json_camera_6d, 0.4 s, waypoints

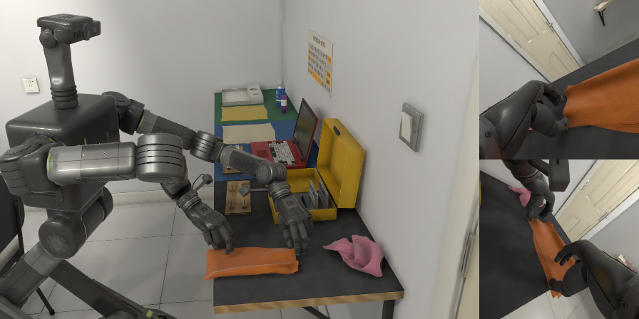R -49 244 1140, 26 94 23, 70 -2 -72, 36, tips 15 22 124, 23 73 126, 6 73 126, -10 40 66, -21 39 59. L 152 241 1123, 18 98 13, -36 -6 93, 34, tips 16 -23 123, 24 -73 125, 6 -72 125, -10 -40 66, -21 -39 59. Base. Camera 713, -5 -91 -41
{"right": {"position": [-0.049, 0.244, 1.140], "rotation": [0.668, -0.347, 0.658, 0.696, -0.020, -0.718], "gripper": 0.036, "thumb": [0.015, 0.022, 0.124], "index": [0.023, 0.073, 0.126], "middle": [0.006, 0.073, 0.126], "ring": [-0.010, 0.040, 0.066], "little": [-0.021, 0.039, 0.059]}, "left": {"position": [0.152, 0.241, 1.123], "rotation": [-0.916, 0.211, -0.340, -0.360, -0.062, 0.931], "gripper": 0.034, "thumb": [0.016, -0.023, 0.123], "index": [0.024, -0.073, 0.125], "middle": [0.006, -0.072, 0.125], "ring": [-0.010, -0.040, 0.066], "little": [-0.021, -0.039, 0.059]}, "base": [0.000, 0.000, 0.000]}

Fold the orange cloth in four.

{"right": {"position": [-0.055, 0.246, 1.141], "rotation": [0.667, -0.342, 0.662, 0.700, -0.019, -0.714], "gripper": 0.046, "thumb": [0.011, 0.013, 0.125], "index": [0.023, 0.073, 0.126], "middle": [0.006, 0.073, 0.126], "ring": [-0.010, 0.040, 0.066], "little": [-0.021, 0.039, 0.059]}, "left": {"position": [0.154, 0.242, 1.124], "rotation": [-0.916, 0.212, -0.341, -0.360, -0.061, 0.931], "gripper": 0.036, "thumb": [0.014, -0.020, 0.125], "index": [0.024, -0.072, 0.126], "middle": [0.006, -0.072, 0.125], "ring": [-0.010, -0.040, 0.066], "little": [-0.021, -0.039, 0.059]}, "base": [0.000, 0.000, 0.000]}
